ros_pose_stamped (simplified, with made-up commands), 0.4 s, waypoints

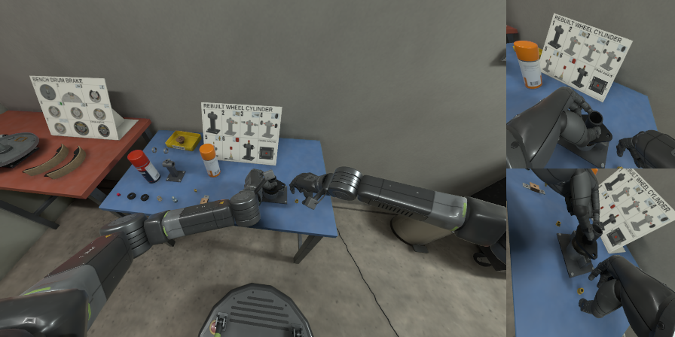R 510 -114 43, 0 0 -100, 74 67 0, 26, tips 15 18 124, 15 75 126, 6 44 74, -10 40 66, -22 39 59. L 536 -1 99, 48 -61 -63, -78 -62 1, 15, tips 16 -25 124, 15 -65 125, 6 -45 63, -10 -43 56, -22 -42 51. Base. Head 7 40. Camera 161 9 611, 63 9 -77, 12 -99 -2
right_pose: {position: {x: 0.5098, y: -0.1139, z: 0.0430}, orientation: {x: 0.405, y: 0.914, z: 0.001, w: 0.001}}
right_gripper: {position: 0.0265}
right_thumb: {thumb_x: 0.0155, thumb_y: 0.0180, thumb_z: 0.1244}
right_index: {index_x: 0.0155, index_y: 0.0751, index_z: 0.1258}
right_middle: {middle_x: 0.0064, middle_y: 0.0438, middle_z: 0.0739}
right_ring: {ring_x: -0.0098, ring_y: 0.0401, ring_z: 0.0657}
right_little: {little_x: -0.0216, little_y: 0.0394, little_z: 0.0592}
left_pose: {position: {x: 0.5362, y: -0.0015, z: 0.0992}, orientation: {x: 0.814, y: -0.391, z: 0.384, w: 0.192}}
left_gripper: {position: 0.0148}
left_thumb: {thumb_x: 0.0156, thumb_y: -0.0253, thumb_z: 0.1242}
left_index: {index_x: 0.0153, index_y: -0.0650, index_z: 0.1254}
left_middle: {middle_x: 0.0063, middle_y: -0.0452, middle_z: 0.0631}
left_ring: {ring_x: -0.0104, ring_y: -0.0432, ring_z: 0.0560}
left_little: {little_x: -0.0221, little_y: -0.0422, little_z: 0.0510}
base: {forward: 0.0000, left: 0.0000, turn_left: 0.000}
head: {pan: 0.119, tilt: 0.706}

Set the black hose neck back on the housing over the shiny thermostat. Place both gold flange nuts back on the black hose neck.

right_gripper: {position: 0.0269}
right_thumb: {thumb_x: 0.0154, thumb_y: 0.0181, thumb_z: 0.1244}
right_middle: {middle_x: 0.0064, middle_y: 0.0438, middle_z: 0.0741}
right_ring: {ring_x: -0.0098, ring_y: 0.0401, ring_z: 0.0653}
right_little: {little_x: -0.0214, little_y: 0.0389, little_z: 0.0593}
left_pose: {position: {x: 0.5363, y: -0.0020, z: 0.0869}, orientation: {x: 0.816, y: -0.389, z: 0.384, w: 0.189}}
left_gripper: {position: 0.0000}
left_thumb: {thumb_x: 0.0188, thumb_y: -0.0525, thumb_z: 0.1151}
left_index: {index_x: 0.0198, index_y: -0.0386, index_z: 0.1151}
left_middle: {middle_x: 0.0062, middle_y: -0.0444, middle_z: 0.0637}
left_ring: {ring_x: -0.0107, ring_y: -0.0427, ring_z: 0.0555}
left_little: {little_x: -0.0217, little_y: -0.0422, little_z: 0.0510}
base: {forward: 0.0001, left: 0.0001, turn_left: 0.000}
head: {pan: 0.116, tilt: 0.707}
